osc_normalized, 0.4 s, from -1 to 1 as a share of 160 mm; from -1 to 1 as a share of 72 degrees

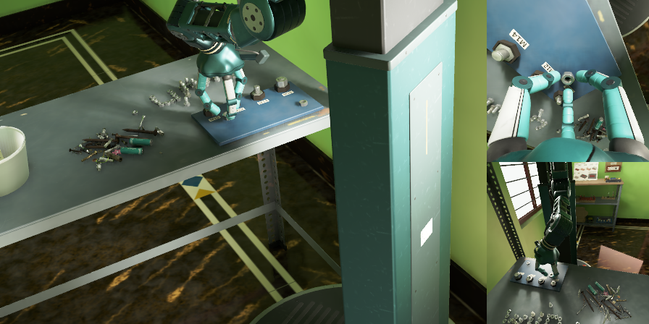R 343 -130 735, 0 0 -100, 12 99 0, 30, tips 0 -23 153, 20 12 153, -20 12 153. Base. Camera -648 1034 1566, 54 -65 -54, -81 -57 -12

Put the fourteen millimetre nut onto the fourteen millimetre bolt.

[0.001, 0.000, -0.054, 0.001, 0.000, 0.007, 0.59, 0.000, 0.000, 0.000, 0.000, 0.000, 0.000, 0.000, 0.000, 0.000, 0.000, 0.000, 0.000]
